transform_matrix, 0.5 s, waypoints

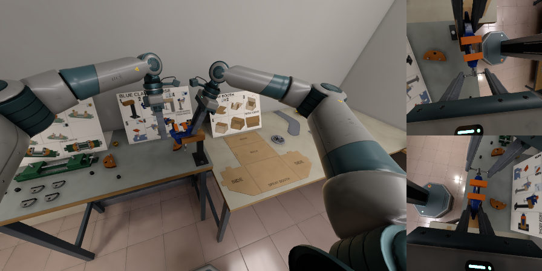R 622 -127 1111, -1 44 -90, 100 1 0, 22. L 621 0 1118, -25 0 -97, -97 -3 25, 63. Base. Camera 139 -26 1485, 73 -23 -64, -30 -96 0
right matrix: -0.007 1.000 -0.008 0.622 0.898 0.010 0.439 -0.127 0.439 -0.004 -0.898 1.111; gripper: 0.022
left matrix: 0.023 -0.969 -0.247 0.621 -1.000 -0.025 0.005 0.000 -0.011 0.247 -0.969 1.118; gripper: 0.063
base: 0.000 0.000 0.000

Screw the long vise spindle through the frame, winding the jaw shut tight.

right gripper: 0.000
left matrix: 0.023 -0.969 -0.247 0.623 -1.000 -0.025 0.005 -0.007 -0.011 0.247 -0.969 1.118; gripper: 0.054
